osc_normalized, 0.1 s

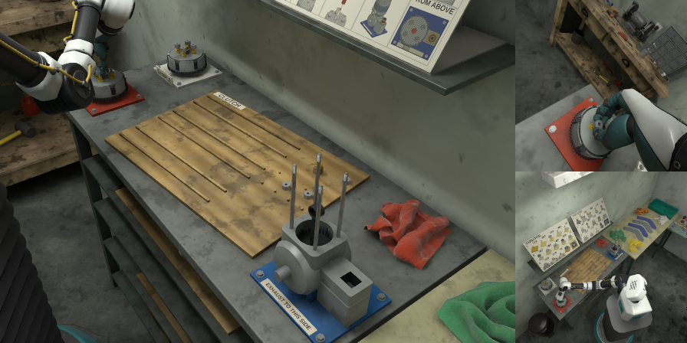R 536 -275 101, 0 -1 -100, 57 82 -1, 9, tips 14 34 124, 24 58 125, 6 59 125, -10 43 56, -22 42 51. Base. Camera -788 -652 759, 79 -4 -61, -5 -100 0

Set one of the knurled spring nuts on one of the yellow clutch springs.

[0.003, 0.001, 0.003, 0.006, -0.002, -0.325, 1.00, 0.000, 0.000, 0.000, 0.000, 0.000, 0.000, 0.000, 0.000, 0.000, 0.000, 0.000, 0.000, 0.000, 0.000, 0.000, 0.000, 0.000, 0.000]
